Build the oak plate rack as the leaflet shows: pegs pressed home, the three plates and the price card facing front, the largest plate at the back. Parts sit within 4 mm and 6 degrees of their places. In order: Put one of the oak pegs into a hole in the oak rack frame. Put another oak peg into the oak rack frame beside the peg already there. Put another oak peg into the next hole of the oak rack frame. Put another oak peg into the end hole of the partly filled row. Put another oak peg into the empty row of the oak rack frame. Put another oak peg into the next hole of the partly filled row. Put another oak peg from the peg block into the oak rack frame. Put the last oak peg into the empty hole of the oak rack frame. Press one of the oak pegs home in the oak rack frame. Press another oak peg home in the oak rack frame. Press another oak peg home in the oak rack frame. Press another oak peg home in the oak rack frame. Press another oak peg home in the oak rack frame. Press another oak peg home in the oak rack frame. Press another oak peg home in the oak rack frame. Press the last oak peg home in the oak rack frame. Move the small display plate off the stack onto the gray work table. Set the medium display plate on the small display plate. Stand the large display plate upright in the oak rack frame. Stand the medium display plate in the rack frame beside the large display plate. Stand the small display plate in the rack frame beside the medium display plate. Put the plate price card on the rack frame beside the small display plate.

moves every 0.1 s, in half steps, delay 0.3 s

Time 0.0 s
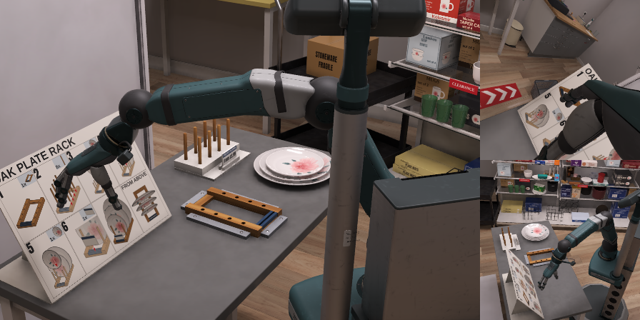C527 R427682557500600500401500513096t515488623i521606624m504606625e544623547

hold
R500496500
R500484500e500486500
R500470500e500468500
R502460501e500458500
R502452501e500458500
R500450500e500460500
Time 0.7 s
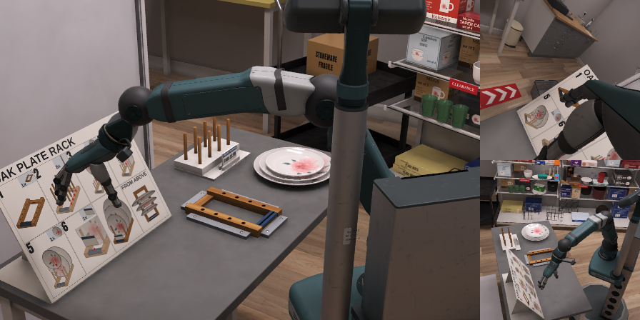C527 R427678557500600500401500513096t515488623i521606624m504606625e544619547

R500456500e500460500
R500458500e500460500
R500460500e500460500
R500462500e500460500
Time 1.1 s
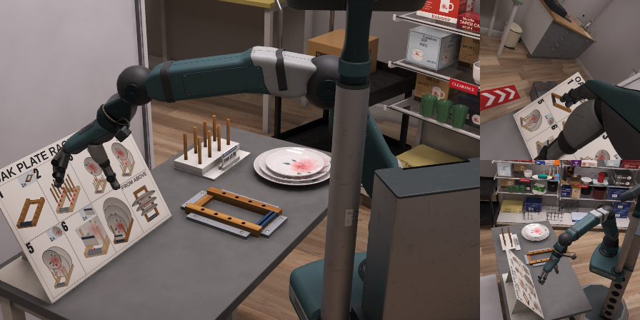C527 R427668557500600500401500513096t515488623i521606624m504606625e544610547

R500460500e500458500
R502458501e500458500
R502460501e500458500
R500462500e500458500
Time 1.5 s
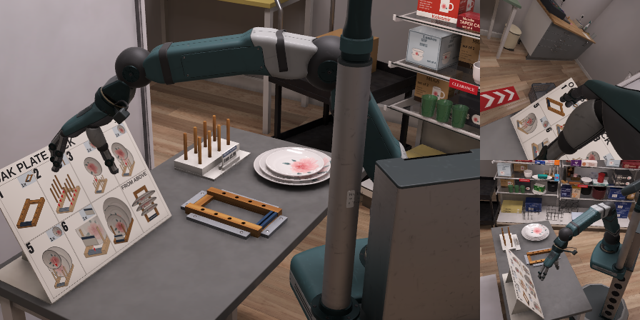C527 R427659557500600500401500513096t515488623i521606624m504606625e544601547

R500470500e500458500
R501484498e500474500
hold
hold
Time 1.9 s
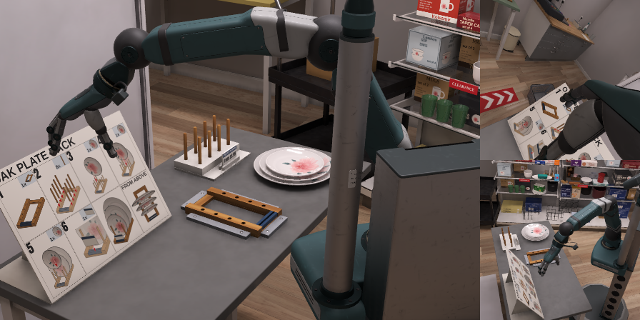C527 R427651557500600500401500513096t515488623i521606624m504606625e544592547

hold
hold
hold
B500500497
B500500490
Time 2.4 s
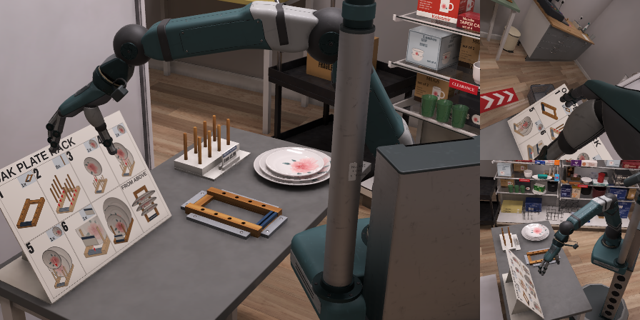C527 R427650557500600500401500513096t515488623i521606624m504606625e544591547

B500500478
R501500503 B500500467
B500500456
R501498503 B500500447
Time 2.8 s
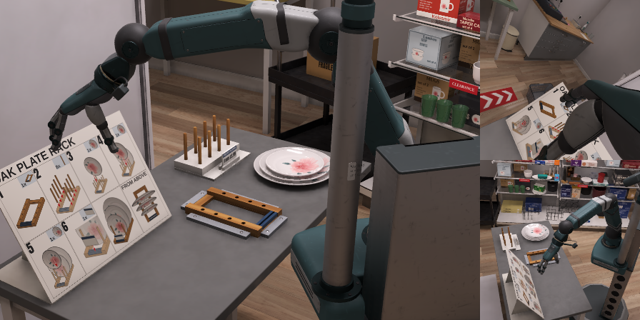C527 R428650562500600500401500516096t515488623i521606624m504606625e544591548

B500500440
R502500501 B500500433
R502500501 B500500428
B500500424
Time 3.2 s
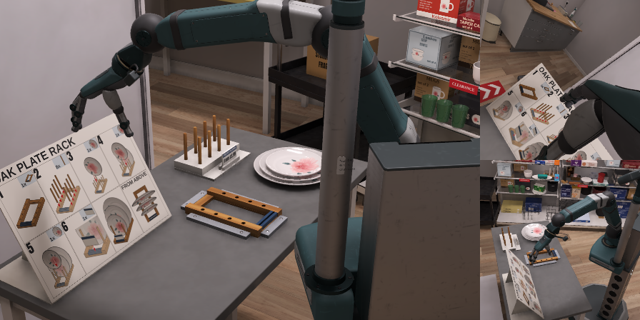C527 R435650587500600500405500531096t515488623i521606624m504606625e548591555

B500500423
B500500423
B500500424
B500500428
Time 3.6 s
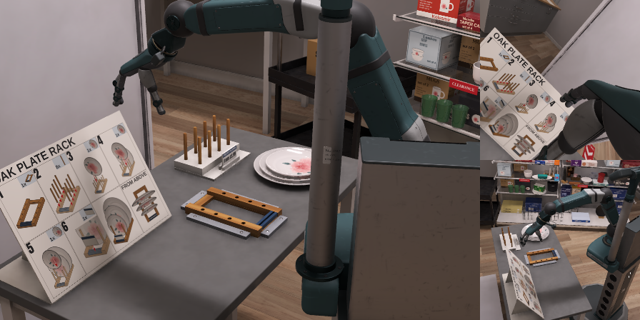C527 R453650620500600500414500552096t515488623i521606624m504606625e555591563

B500500433
B500500440
B500500448
B500500457
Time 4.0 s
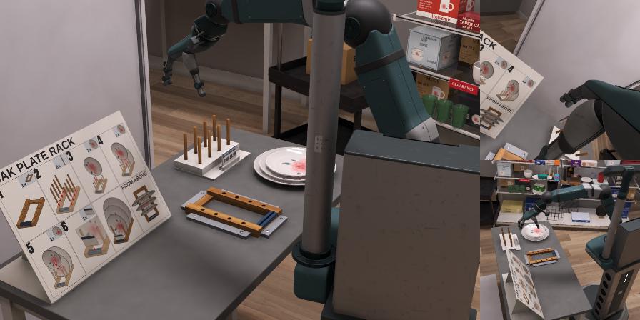C527 R476650647500600500428500569096t515488623i521606624m504606625e564591568

B500500466
R498500499 B500500477
B500500489
R498500499 B504500497
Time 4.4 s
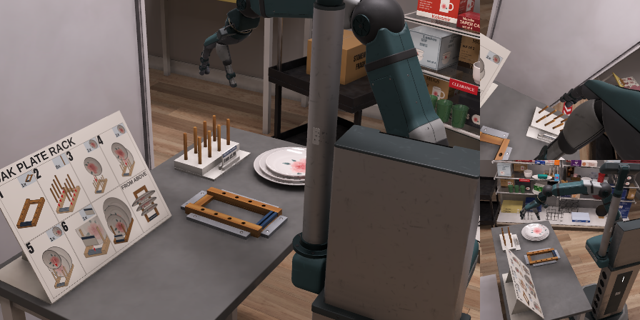C527 R494650661500600500438500579096t515488623i521606624m504606625e569591571

B513500501
B526500501
B539500501
R503500502 B549500501
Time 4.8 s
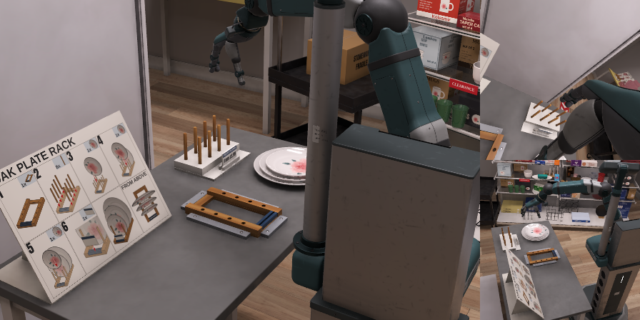C527 R497650664500600500440500580096t515488623i521606624m504606625e571591573

B556500501
B560500501
B562500501
B560500501
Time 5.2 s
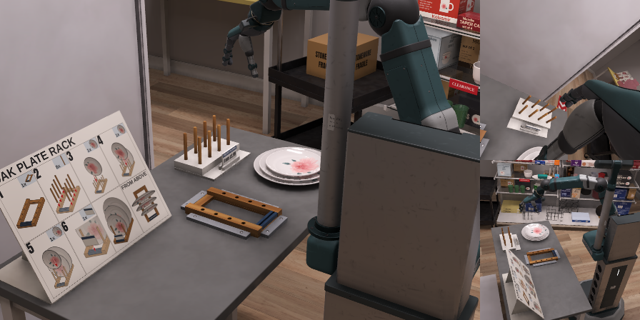C527 R508650681500600500440500580096t515488623i521606624m504606625e582591591

B555500501
B548500501
B539500500
B527500500
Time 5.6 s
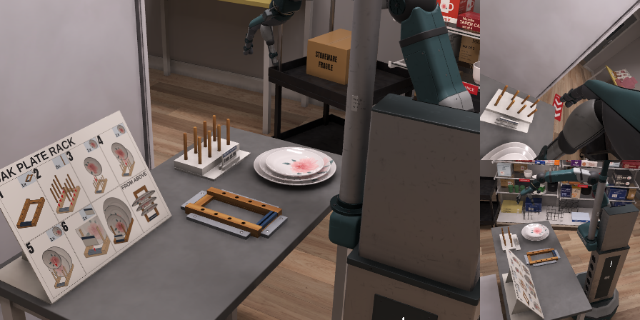C527 R521650704500600500439500580096t515488623i521606624m504606625e596591613

B513500500
B503500505
B499500516
B499500532
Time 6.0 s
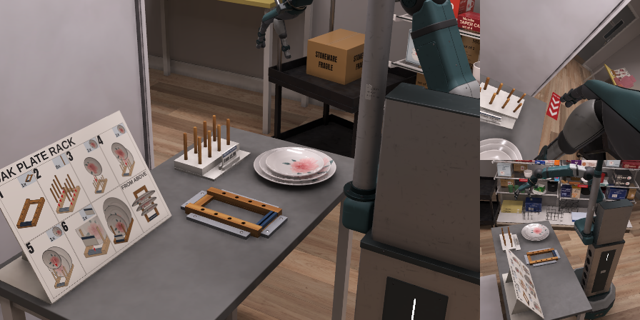C527 R528650714500600499439500579096t515488623i521606624m504606625e602591623

R500500500 B500500547
R497500498 B500500558
B500500566
B500500569
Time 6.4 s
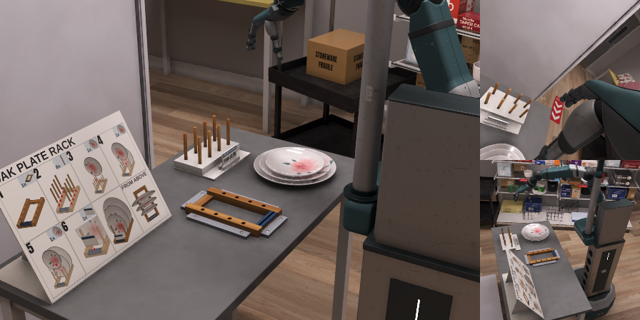C527 R516650705500600500433500574096t515488623i521606624m504606625e598591622

B500500568
B500500564
B500500555
B500500543
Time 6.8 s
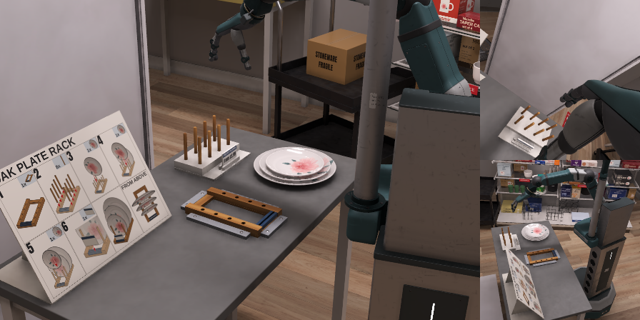C527 R492650681500600499419500558096t515488623i521606624m504606625e590591617

B500500529
R502500501 B500500514
R503500502
hold
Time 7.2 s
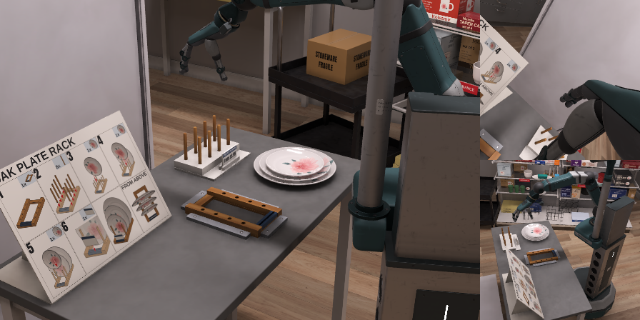C527 R479650663500600500411500547096t515488623i521606624m504606625e585591613

R500498500
hold
hold
hold
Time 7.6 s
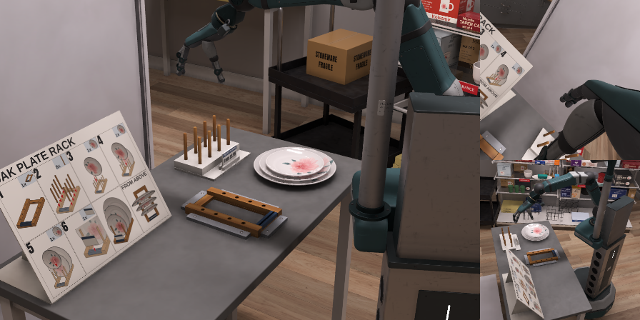C527 R479650663500600500411500546096t515488623i521606624m504606625e585591612

Ri499500500m500496500
Ri497500500m500476497
Ri496500500m501449480
Ri495500500m502444456
Rm502463456
Rm501485471
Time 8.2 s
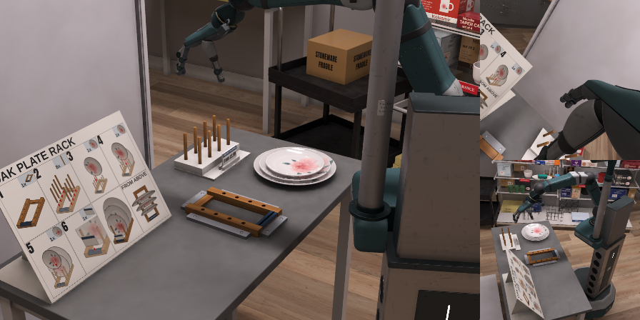C527 R479650663500600500411500546096t515488623i519606624m504592624e585591612

hold
Rm500499494
hold
hold
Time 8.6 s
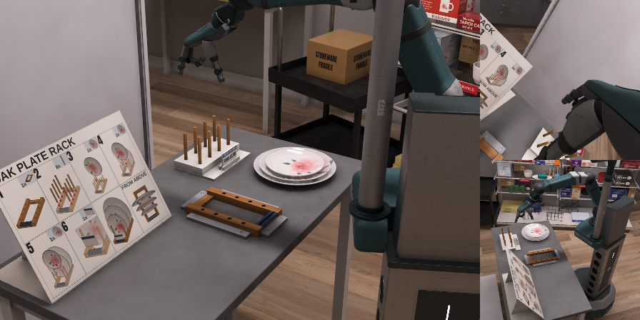C527 R479650663500600500411500546072t515488623i515605624m506544579e585591612

hold
R499516512499502502500t500509502i500485502
R495536526499506502500t500512501i500483498
R492558541498510503500t500511501i500485497
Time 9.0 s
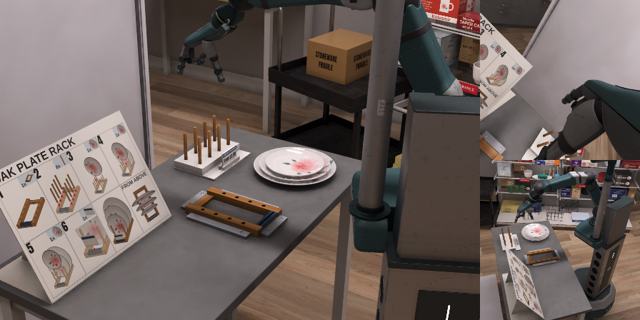C527 R479650663500600500411500546072t515488623i515605624m506544574e585591612

R490572551499512504500t500510498i500488486
R491586561498514506500t500510493i501488484
R491596568498516506500t500512486i501489487
R490600570498516506500t500511484i501490494
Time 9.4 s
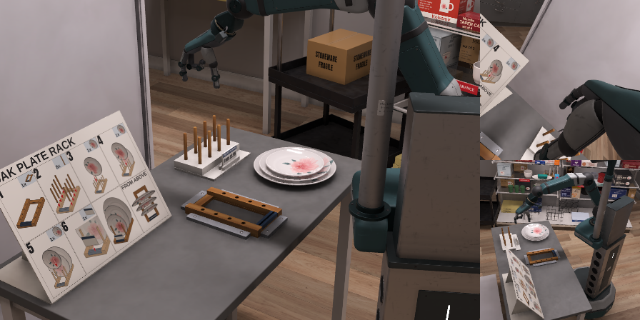C527 R478659669498600499414499551051t515499624i515588622m506544574e581594617

R491598568498516506500t501511488i501491499
R490592563498514506500t501512494i500495500
R492582555499510504500t501511498i500495500
R495564537499508504500t501509499i500498500
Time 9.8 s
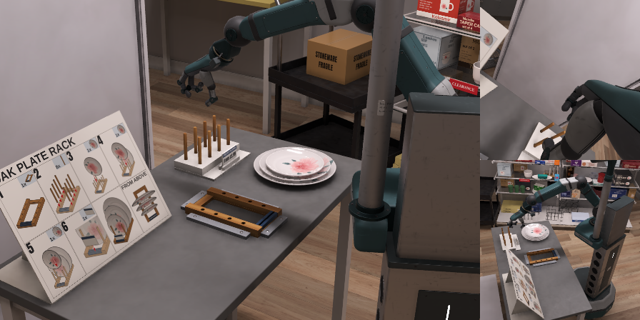C527 R475680683494600497421497561030t516514610i516573608m506544574e573603626

R500546519t500501498i501495498m500500499
R502524508t500498500i500498500m500499500
Rt501500500m500500501
Rt501502501m500500501
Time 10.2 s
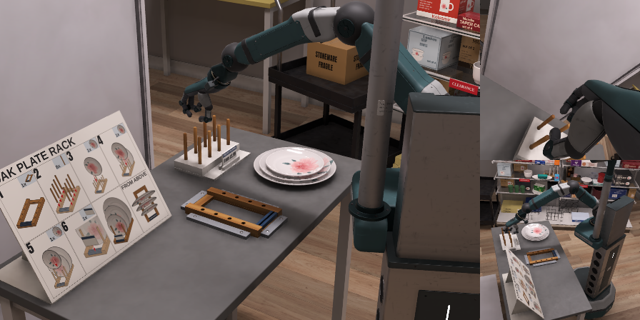C527 R473697693491600496426495567015t517526607i517568608m506544574e567611632

Rt500504500
Rt500507498i501492497m500500498
Rt500502500i500499500m500500499
R502508504t500504498i501496498m500500499
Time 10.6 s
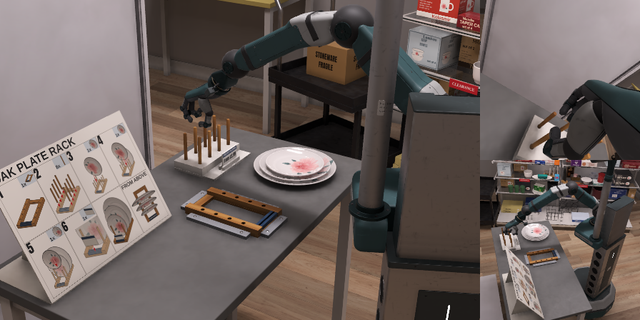C527 R473699694490599497426495567014t518526607i517566608m506543575e567611632

R506526509500502500500t500498501i499504501m500500501
R510540514
R509544515500504500500
R508536513i500501501
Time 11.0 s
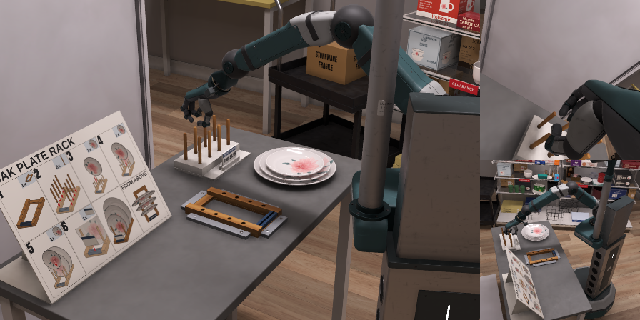C527 R474700694490599497426495567008t517530605i518563607m506543573e567612633

hold
hold
hold
hold
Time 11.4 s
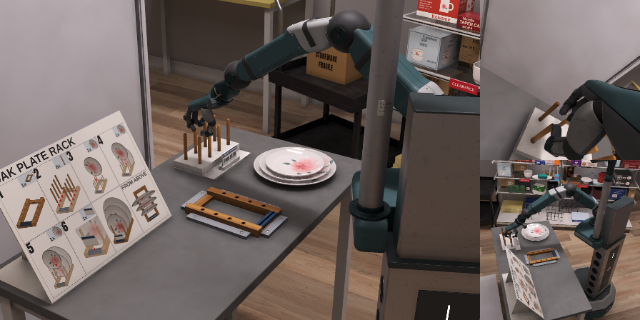C527 R475708697490599497427495568011t517528606i517566608m506543574e566615635

R502502497
R502502494
R502500494
hold
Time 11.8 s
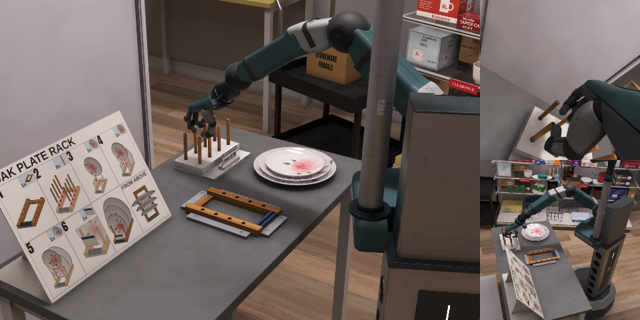C527 R475709697490599497427495568011t517528607i518566608m506543574e566615635

hold
hold
R500512500t500505500i500495500
R500524500
R500526500i500495500
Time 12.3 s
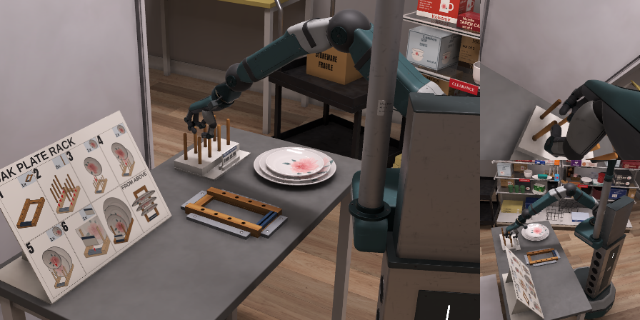C527 R476709696490599497427495568011t517528607i518566608m506543574e566614635

R500518500i501494500
R500510500t500501500
Rt500497500i501494500
R500502500t500496500i501494500
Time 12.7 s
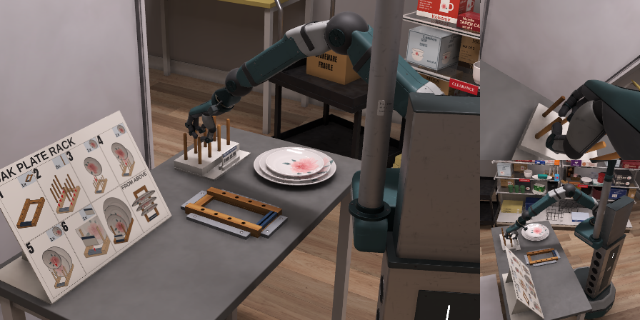C527 R475713696490599497427495568004t518533607i518561608m506543574e564616636

R500502500i500494500
Rt500501500i500499499
R500494500t500505499i500498498m500500499
R501476498t501508498i501497497m500500497
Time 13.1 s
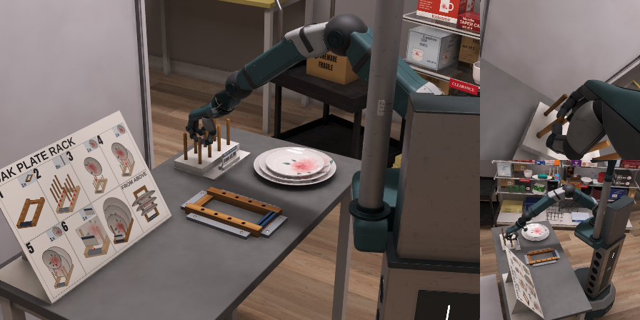C527 R475714696490599497427495568003t517531607i519554609m506543574e564617636

R501456498t501506497i501495497
R501440491500498500500t501506498i501494497m500500497
R502436475500496500500m500500497
R504456436500492500500m500500497
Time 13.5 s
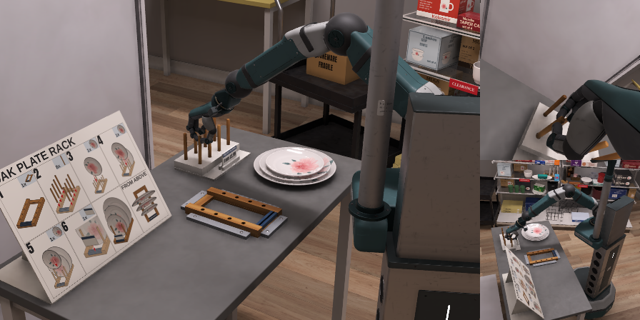C527 R475711696490599497427495568000t518533606i519554608m506543572e566615635

R506482396500486500500t500505497m500500497
R506496375500482500500
R507498370500482500500m500500497
R507498370498480499500
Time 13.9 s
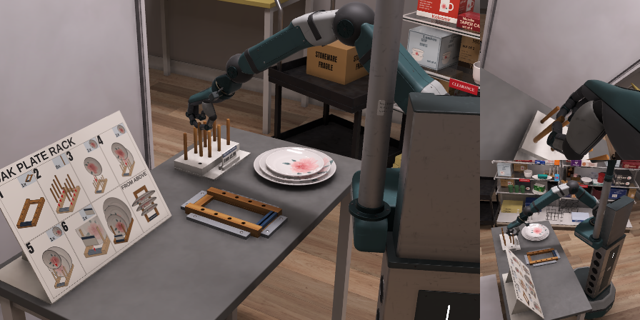C527 R476700686490599497424494565000t518534607i519554608m506543569e570606627

R505500369498480499500
R505502376498480499500m500500497
R503504390500482500500
R501512419500486500500
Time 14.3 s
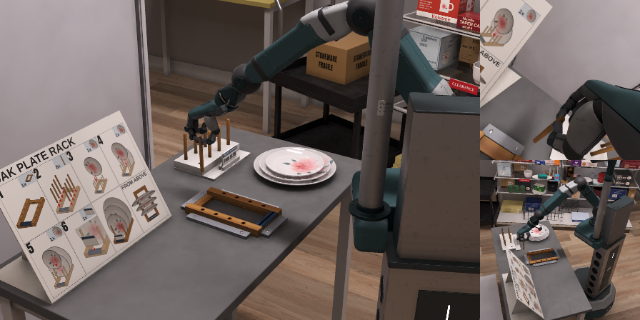C527 R478700659491599496415494553000t518534607i519554608m506543566e574598616

R501518448498492499500m500501499
R500514474498496499500
hold
R499500497
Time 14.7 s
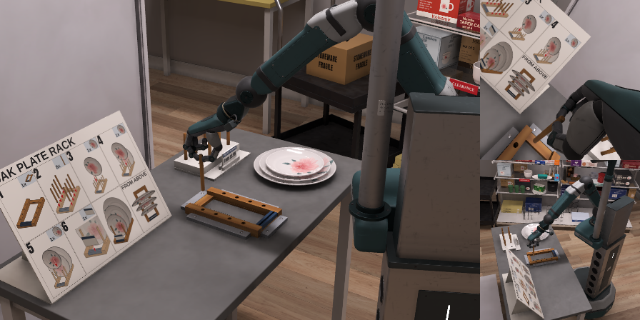C527 R479702639491599495410494543000t518534607i519554608m506544563e576595610

hold
hold
hold
R503502495497504505500
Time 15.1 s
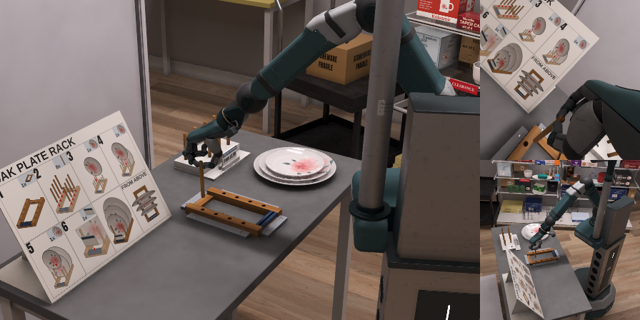C527 R479703637492599494409495542000t518534607i519554608m506544563e575596610

R507502490497506508500
R507500493498504506500
hold
R500502500
hold
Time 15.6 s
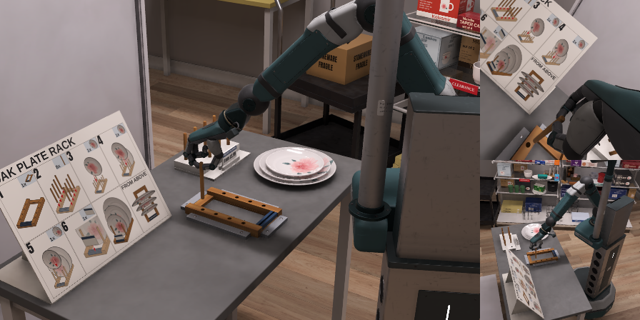C527 R480703635488599493411492544000t518534607i519554608m506544563e576595609

hold
hold
R500518500
R500534500
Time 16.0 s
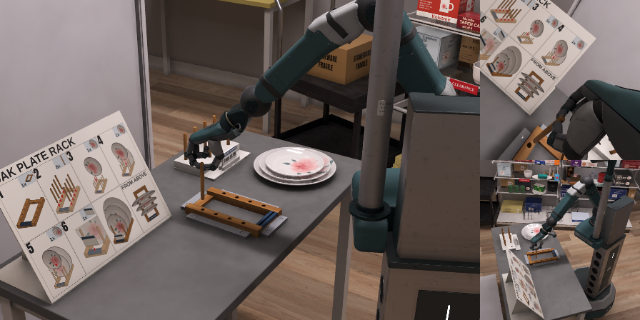C527 R480703635487599493411492544000t518534607i519554608m506544563e576595609

R498532499
R500522500
R500516500
R500514500
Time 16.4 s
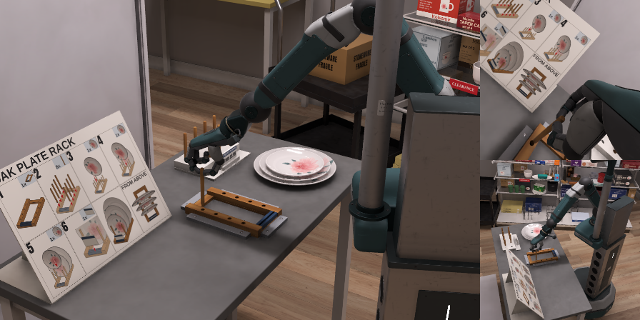C527 R480709635488599493411492544000t518534607i519554608m506544563e573597610

R500510500
hold
hold
R500504500
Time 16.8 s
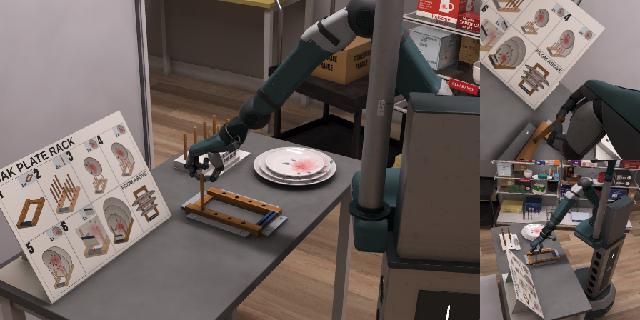C527 R480712635487599493411492544000t518534607i519554608m506544563e571598611

R500510500
hold
R501506498
hold
hold
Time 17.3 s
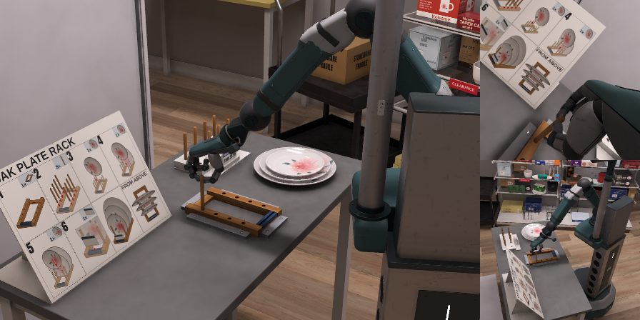C527 R480713635487599493411492544000t518534606i519554608m506544563e571599611

R502506501
R502508501
R500508500
hold
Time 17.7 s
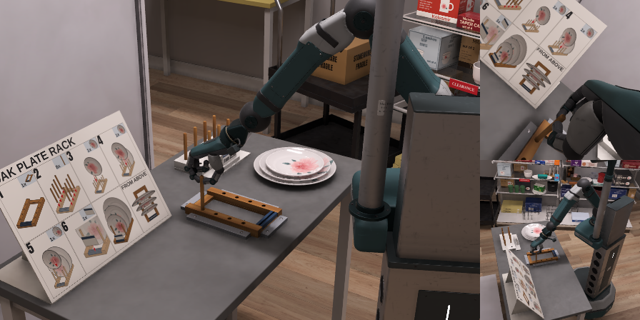C527 R480713635487599493411492544000t518534606i519554608m506544563e570599611

hold
hold
Rt500502499i501497498
R501500498t500499500i500499500
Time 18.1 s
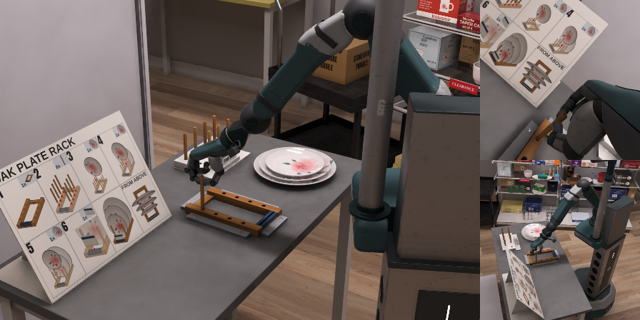C527 R480714635487599493411492544000t518534606i519554608m506544563e570600611

R503500499t500498500i500502500
R503496499t500495500i499504500
R501486498t499492499i498512499m500499503
R500476500t499492500m500499506
R500462500t500498500i499507499m500499508
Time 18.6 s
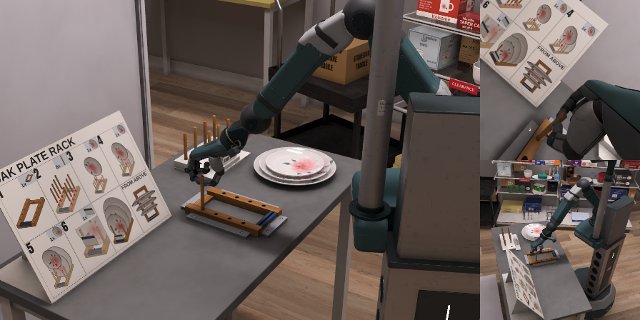C527 R480714635487599493411492544002t518533606i519556609m506544563e570599611

R498452506
R492460541504502498500m500500506
R482476582507506497500
R473492609508506496500t500501500
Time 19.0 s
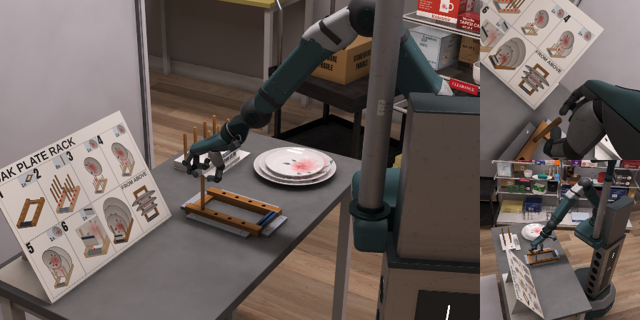C527 R480708635487599493411492544014t517526606i517566608m506543569e574596610

R473500621511506495500
R476502628511506495500
R475502632511506495500
R473502631511504495500
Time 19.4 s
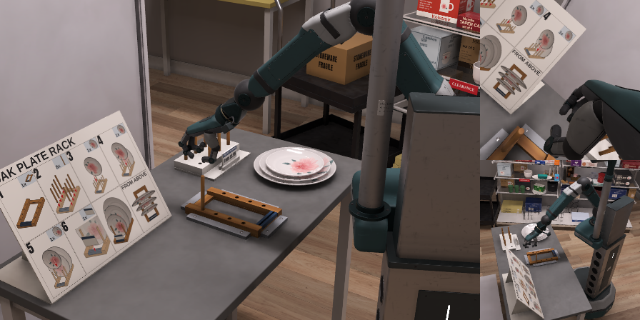C527 R476703653490599498412492547012t518528606i517566607m506543574e571601617

R473504628512502496500
R476504620511502498500
R479506608509502497500
R486516579
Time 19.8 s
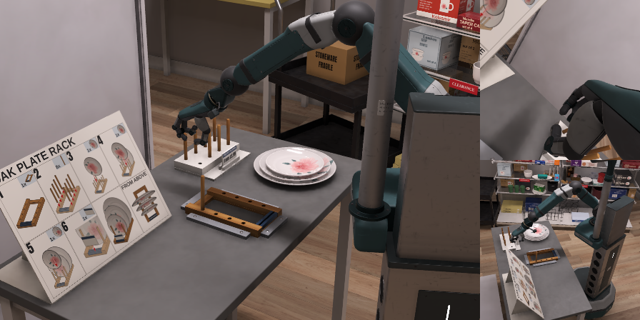C527 R469704681494600505413492550011t518528606i517566607m506543574e564612629

R492524548504500498500
R497516522503500499500
hold
hold
